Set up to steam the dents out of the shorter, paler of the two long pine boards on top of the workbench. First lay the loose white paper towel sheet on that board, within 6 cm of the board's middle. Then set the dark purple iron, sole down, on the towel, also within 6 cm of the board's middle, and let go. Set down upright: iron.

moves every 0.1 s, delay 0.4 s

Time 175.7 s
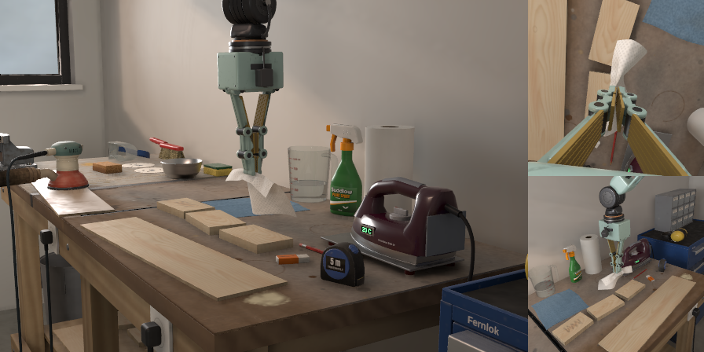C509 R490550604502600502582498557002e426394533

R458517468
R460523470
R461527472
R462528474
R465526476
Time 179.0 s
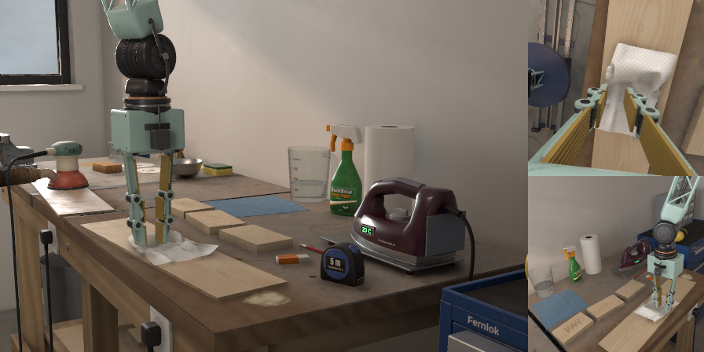C509 R444576567500600500581500558032e414385529

R548481496500502500500
R550482496
R550483495499501499500
R549482495
R550482496499502498500
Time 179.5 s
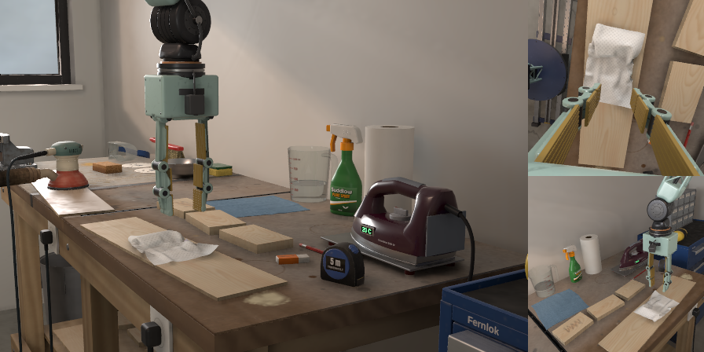C509 R462560566499600501582500557065e415379517

R550482496
R549482495500501498500
R549483495500501498500
R549483495500501498500
R549483496500502498500
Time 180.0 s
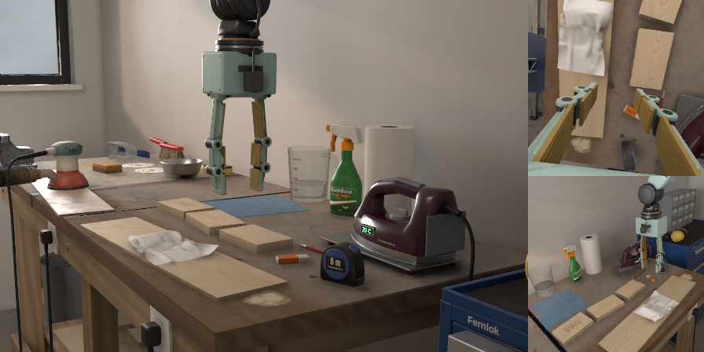C509 R489550564498600500584501555070e425382512

R550483495
R550485495499501498500
R551488495
R552491496500501498500
R552494496500502498500
